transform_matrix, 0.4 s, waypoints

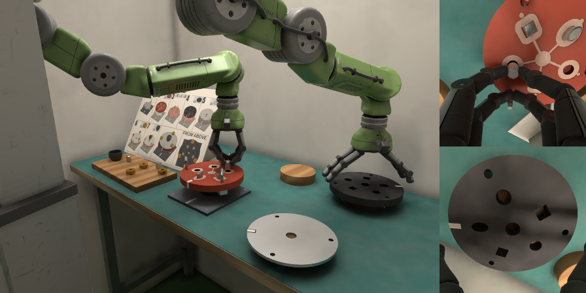R 552 -454 57, 0 0 -100, -46 89 0, 126, tips 19 -101 127, 18 102 129, -18 102 129, -18 -101 130. L 432 -100 97, 0 0 -100, -46 89 0, 11, tips 18 13 146, 18 -13 146, -18 -6 143, -18 6 143. Base. Camera -304 -528 406, 81 50 -30, 52 -85 -2
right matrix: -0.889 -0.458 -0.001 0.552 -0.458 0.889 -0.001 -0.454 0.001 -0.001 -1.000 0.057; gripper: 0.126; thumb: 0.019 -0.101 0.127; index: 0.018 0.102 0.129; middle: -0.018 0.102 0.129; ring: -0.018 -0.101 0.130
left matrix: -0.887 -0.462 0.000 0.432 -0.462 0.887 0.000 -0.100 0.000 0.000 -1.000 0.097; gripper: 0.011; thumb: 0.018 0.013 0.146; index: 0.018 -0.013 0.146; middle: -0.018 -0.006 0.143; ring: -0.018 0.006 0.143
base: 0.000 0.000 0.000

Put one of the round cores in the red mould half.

right matrix: -0.889 -0.458 -0.001 0.552 -0.458 0.889 -0.001 -0.453 0.002 -0.001 -1.000 0.057; thumb: 0.019 -0.100 0.127; ring: -0.018 -0.102 0.129
left matrix: -0.886 -0.464 0.000 0.433 -0.464 0.886 -0.001 -0.100 0.000 -0.001 -1.000 0.087; gripper: 0.000; thumb: 0.018 0.003 0.142; index: 0.018 0.004 0.139; middle: -0.018 0.002 0.139; ring: -0.018 -0.002 0.140
